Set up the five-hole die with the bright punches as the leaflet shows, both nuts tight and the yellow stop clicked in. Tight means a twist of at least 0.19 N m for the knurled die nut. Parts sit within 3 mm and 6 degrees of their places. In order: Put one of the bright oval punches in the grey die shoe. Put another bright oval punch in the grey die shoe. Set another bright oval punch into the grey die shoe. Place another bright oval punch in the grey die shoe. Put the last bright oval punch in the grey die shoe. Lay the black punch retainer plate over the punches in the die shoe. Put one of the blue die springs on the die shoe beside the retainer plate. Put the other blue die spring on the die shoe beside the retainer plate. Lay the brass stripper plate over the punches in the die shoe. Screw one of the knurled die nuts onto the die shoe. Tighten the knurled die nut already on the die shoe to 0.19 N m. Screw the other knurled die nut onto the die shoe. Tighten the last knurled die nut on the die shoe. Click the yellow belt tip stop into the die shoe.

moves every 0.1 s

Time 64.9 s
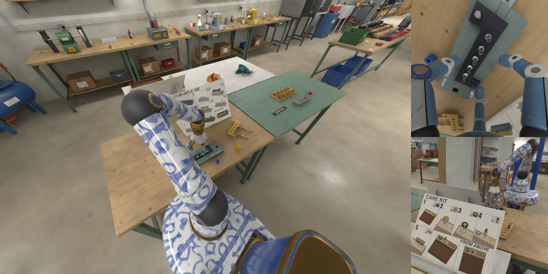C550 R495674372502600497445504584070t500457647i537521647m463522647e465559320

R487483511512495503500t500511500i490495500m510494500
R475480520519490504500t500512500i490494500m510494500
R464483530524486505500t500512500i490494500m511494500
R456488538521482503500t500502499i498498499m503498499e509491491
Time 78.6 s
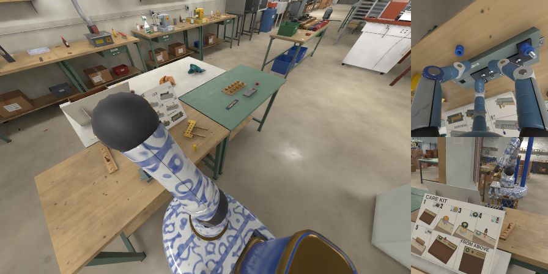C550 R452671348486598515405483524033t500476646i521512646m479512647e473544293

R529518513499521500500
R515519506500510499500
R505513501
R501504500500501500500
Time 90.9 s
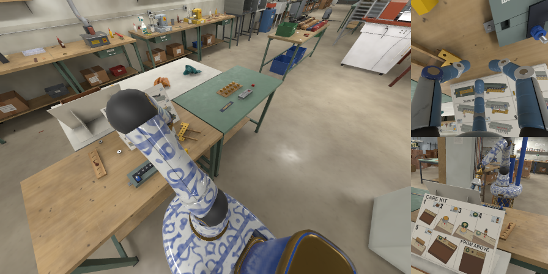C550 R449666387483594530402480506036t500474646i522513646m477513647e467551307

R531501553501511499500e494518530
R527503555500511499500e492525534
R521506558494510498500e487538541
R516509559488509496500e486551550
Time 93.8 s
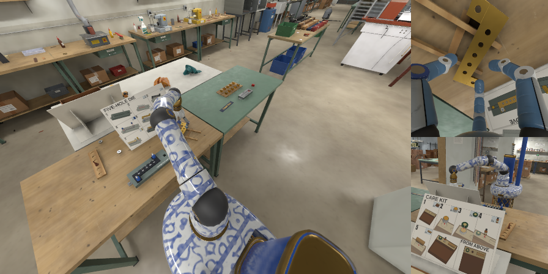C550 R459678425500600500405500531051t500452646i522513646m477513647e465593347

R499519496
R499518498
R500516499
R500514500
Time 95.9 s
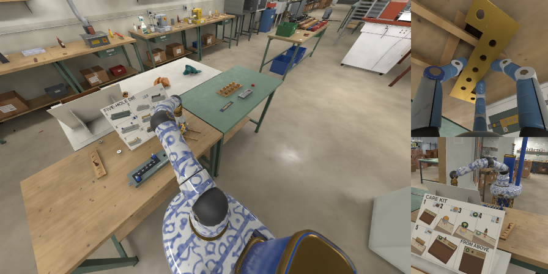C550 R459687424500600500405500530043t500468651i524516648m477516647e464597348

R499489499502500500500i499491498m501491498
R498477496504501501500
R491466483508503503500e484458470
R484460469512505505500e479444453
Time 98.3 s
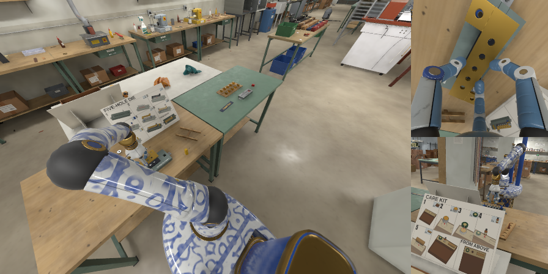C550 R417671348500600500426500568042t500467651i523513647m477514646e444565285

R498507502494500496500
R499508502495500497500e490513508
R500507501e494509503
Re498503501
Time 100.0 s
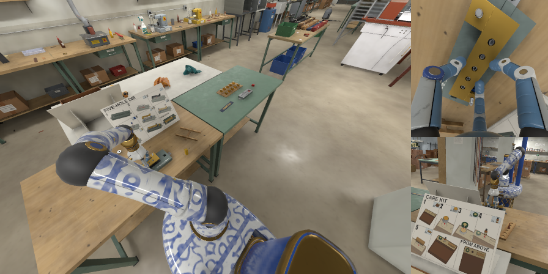C550 R416679349504600494426506567042t500467651i523513647m477514646e439572289

Rt500501500i499500500m500499500
Rt500499500i501500500m499500500
Rt500498499i502500500m498500499
Rt500498500i503500500m497500500
Rt500497499i503501500m497501500
Rt500494498i508503500m491504501
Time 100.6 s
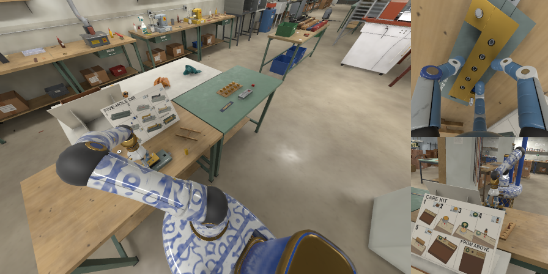C550 R416679349504600494426507567048t500463651i526515647m475515646e439572289

Rt500493496i511506499m486507500
Rt500493497i512507499m485508500
Rt500496498i507504500m491505500
Rt500499499m498502500
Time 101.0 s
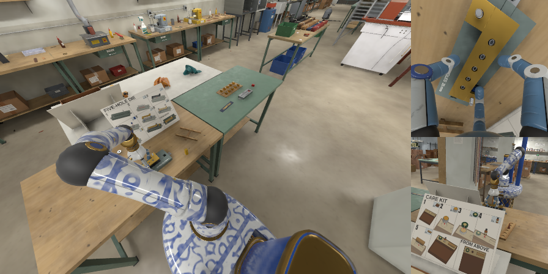C550 R416679349504600494426507567073t500456647i537522647m461523647e439572289

Rm502499500
Rt500501500
Rt500501500i499500500
hold
R500499500
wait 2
R500496500
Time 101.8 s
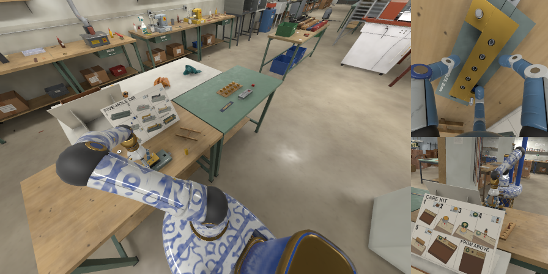C550 R416679349504600494426507567071t500457647i537522647m462522647e439572289

R500490500
R500486501
R500485501
R500488500
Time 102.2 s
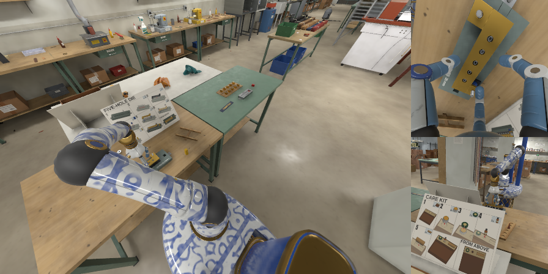C550 R416673349504600495426506567071t500457647i537522647m462522647e441569288

hold
hold
hold
hold
R499492504504498504500t500506500i495497500m505497500
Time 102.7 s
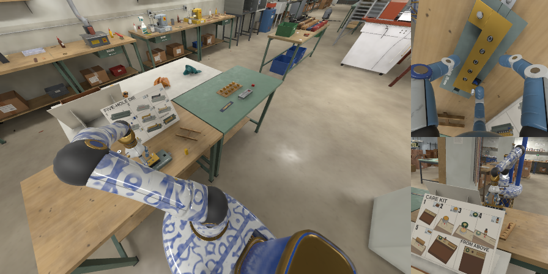C550 R416672349504600494426507567071t500457647i537522647m462522647e441568288

R497484509508494508500t500511500i490494500m510494500
R495480519512489511500t500512500i489493500m510494500
R492481530515484513500t500512500i490494500m511494500e518481503
R490485536517482512500t500504499i496497499m504498499
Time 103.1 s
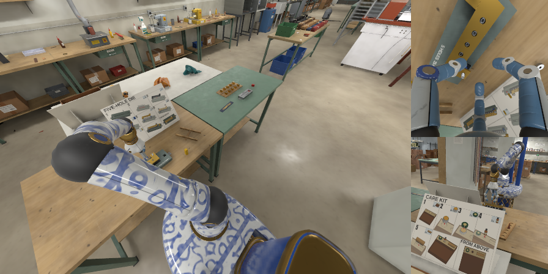C550 R413666357489599509418486555046t500469647i527516647m472516647e448561288

R490490536517483510500t500509497i489494496m510494496
R492497529513487507500t500502500i498499500m503498500
R494502521508492505500t500505499i494496498m506496499
R497503510504496503500t500498502i503501502m498501502
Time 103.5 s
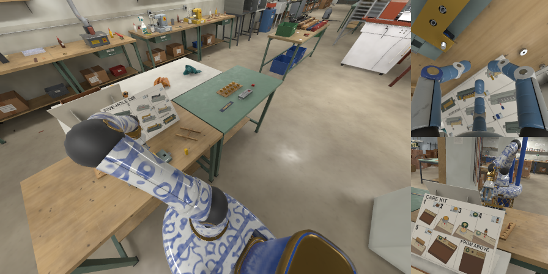C550 R410663368476594522412469536033t500475646i521512646m479512645e452558294

R499501503i502501501
R500500500t500498501
hold
hold
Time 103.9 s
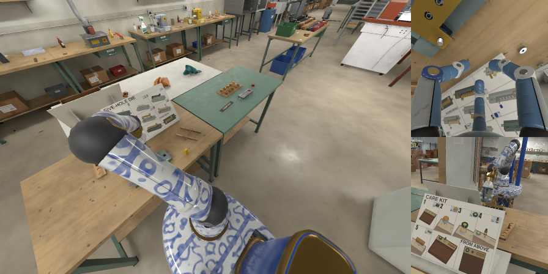C550 R409664370474593524412467533036t500474647i523513647m477513646e452558295

B503503500
B510509500
B517517500
B524523500
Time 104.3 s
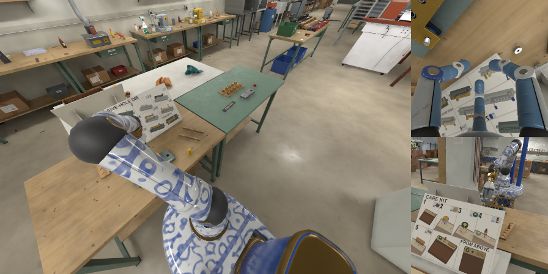C550 R409664370473593524412466533036t500474647i523513647m477513647e452558295

B529529500
B535534500
B539538500
B542541500
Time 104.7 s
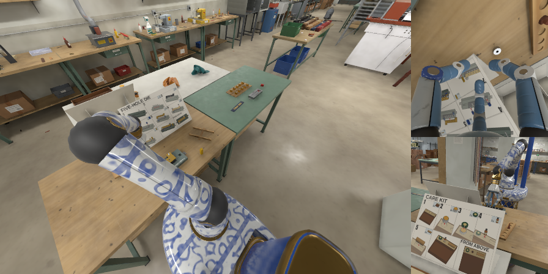C550 R409664370474593524412467533036t500474647i523513647m477513647e455558295

B543543500
B544544500
B544543500
B543542500
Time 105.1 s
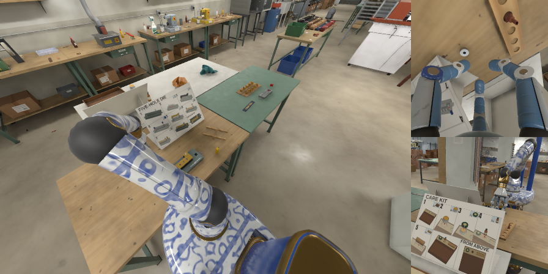C550 R409664370474593524412467533036t500474647i523513647m477513647e455558295

B539539500
B535534500
B530529500
B524523500
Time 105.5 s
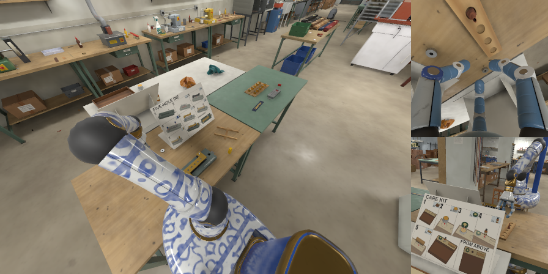C550 R409664370474593524412467533036t500474647i523513647m477513647e454558294

B516517500
B509509500
hold
hold
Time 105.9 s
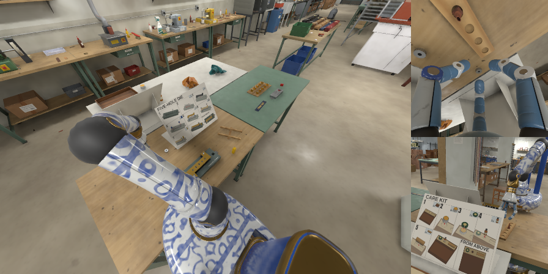C550 R409664370474593524412467533036t500474647i523513647m477513647e452558294

hold
hold
hold
hold
R497496508500497498500
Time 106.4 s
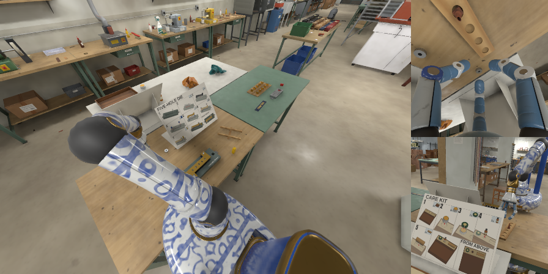C550 R409664370474593524412467533036t500474647i523513647m477513647e452558295

R493494518500493496500
R488499532501487494500
R485506543501481491500
R482514550500475489500
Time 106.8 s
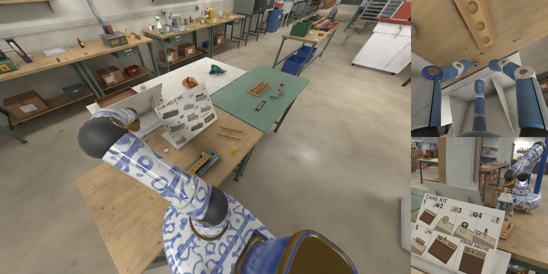C550 R405664382479596520405475517036t500474647i523513647m477513647e447566304

R481520551499473488500
R484525543496476488500
R487528532493481489500
R492527520493488491500
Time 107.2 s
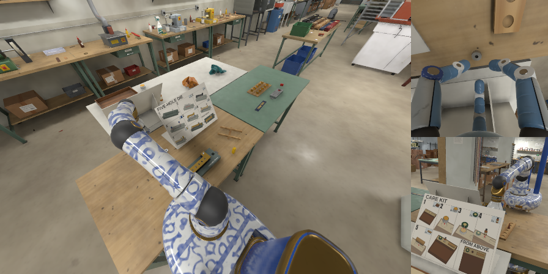C550 R399673399492599509401493485037t500474647i523513647m477513647e444590325

R497524509495494495500
R500516503498498498500
hold
R499501500
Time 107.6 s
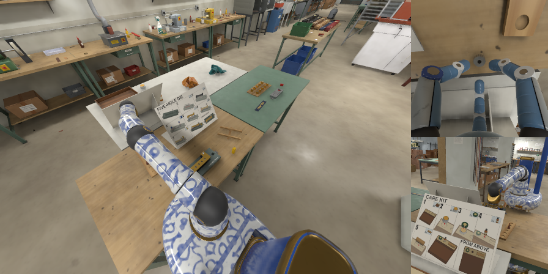C550 R398680401497600504402498480037t500474647i523513647m477513647e445602333

hold
hold
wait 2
R499499500
hold
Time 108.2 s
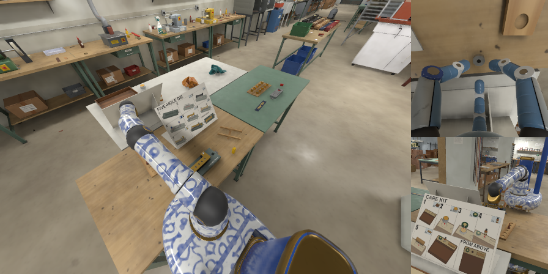C550 R398680401497600504402497480037t500474647i523513647m477513647e445602333

hold
R501501500
R501507500
R501514501
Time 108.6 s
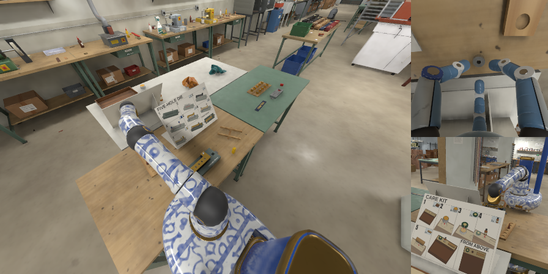C550 R398682402497600504402498480037t500474647i523513647m477513647e445603333

R501518501
R501518501
R501516500
R501513501
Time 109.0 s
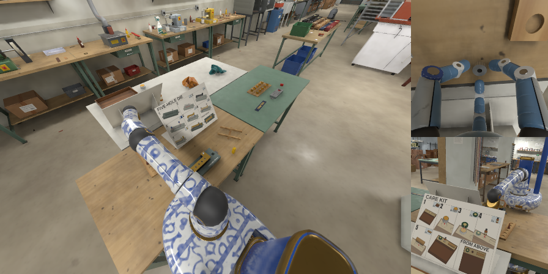C550 R398689402497600504402498480037t500474647i523513647m477513647e445607334

R501508500
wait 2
Rt500502500i498499500m502499500
Rt500505500i496498500m504498500
hold
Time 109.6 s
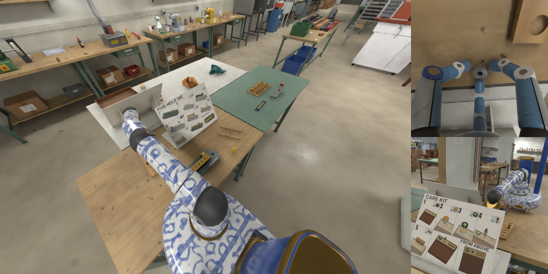C550 R398690402497600504402498480033t500476647i521513646m478512647e445608334

Rt500505500i496497500m504498500
Rt500505500i496497500m504497500
Rt500505500m504497500
Rt500505500i496498500m504497500
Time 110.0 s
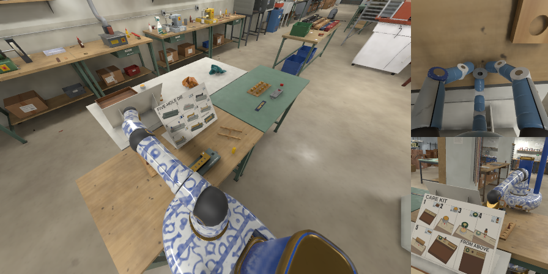C550 R398690402497600504402498480022t500482647i517510646m483510647e445607334

Rt500499500i496498500m505498500
Rt500505497i493496496m507496496
Rt500511494i486492492m515492491
Rt500517492i480489488m520489487
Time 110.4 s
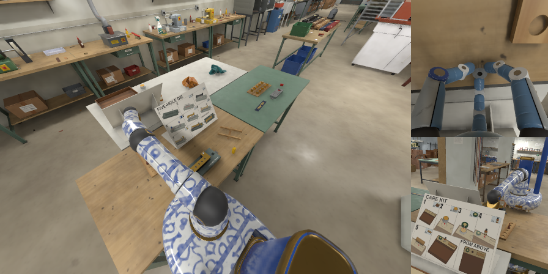C550 R398690402497600504402498480019t500483646i515508646m485508646e445608334

Ri481490489
Rt500515493
hold
hold
R500490500501498502500e496490493
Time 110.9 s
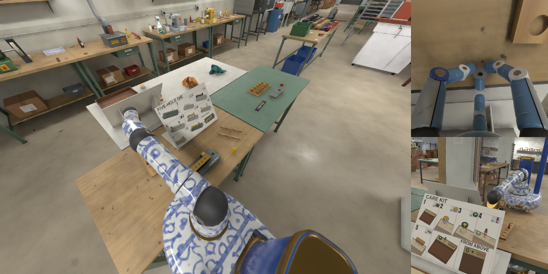C550 R398690402497600504402498480018t500484646i515508646m485509646e445608334

R502478499504497504500e493471485
R507464495509493506500
R515457488512488507500
R525454481513482505500m518488488
